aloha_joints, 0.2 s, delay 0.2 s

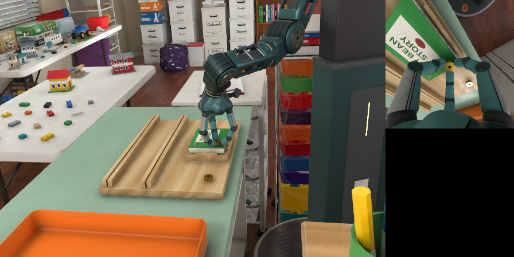R joints -117 29 61 -37 -108 -67, -57 407 844, 1 0 -100, -100 3 -1, 21, tips 0 -19 151, 16 9 151, -16 9 151. Torso joints 755. Base. Camera -1093 686 1340, 90 -18 -39, -23 -97 -8
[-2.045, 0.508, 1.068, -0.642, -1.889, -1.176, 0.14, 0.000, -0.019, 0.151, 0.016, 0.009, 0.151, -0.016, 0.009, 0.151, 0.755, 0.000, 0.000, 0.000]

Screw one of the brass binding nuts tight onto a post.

[-2.057, 0.357, 1.321, -0.687, -1.577, -1.736, 0.14, 0.000, -0.019, 0.151, 0.017, 0.009, 0.151, -0.016, 0.009, 0.151, 0.755, 0.000, 0.000, 0.000]
